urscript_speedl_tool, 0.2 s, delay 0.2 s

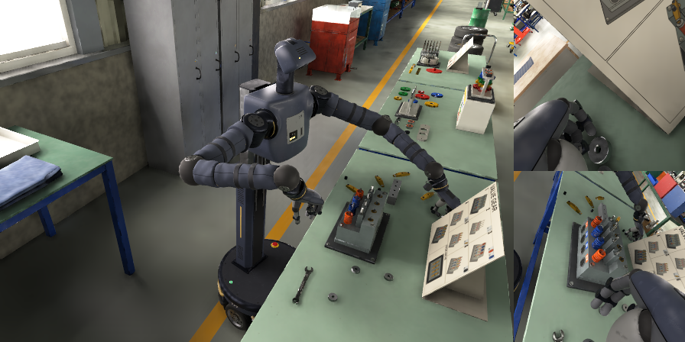R 169 735 917, 0 100 0, 79 0 61, 36, tips 14 21 125, 24 72 125, 6 72 125, -10 40 66, -21 39 60. L 827 976 1220, 0 100 0, -75 0 67, 25, tips 17 -19 107, 16 -75 108, 6 -43 74, -10 -40 66, -22 -40 59. Base. Camera 1823, 1 53 85, 100 -3 0

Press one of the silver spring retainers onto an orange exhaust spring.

speedl(in_tool([0.000, 0.000, 0.000, 0.00, 0.00, 0.00]), a=5) # right
rq_move(159) # right
set_thumb([0.000, 0.000, 0.000]) # right
set_index([0.000, 0.000, 0.000]) # right
set_middle([0.000, 0.000, 0.000]) # right
set_ring([0.000, 0.000, 0.000]) # right
set_little([0.000, 0.000, 0.000]) # right
speedl(in_tool([0.000, 0.000, 0.000, 0.00, 0.00, 0.00]), a=5) # left
rq_move(207) # left
set_thumb([0.004, -0.022, 0.001]) # left
set_index([0.001, 0.026, 0.004]) # left
set_middle([0.000, 0.000, 0.000]) # left
set_ring([0.000, 0.000, 0.000]) # left
set_little([0.000, 0.000, 0.000]) # left
set_base([0.000, 0.000, 0.00])
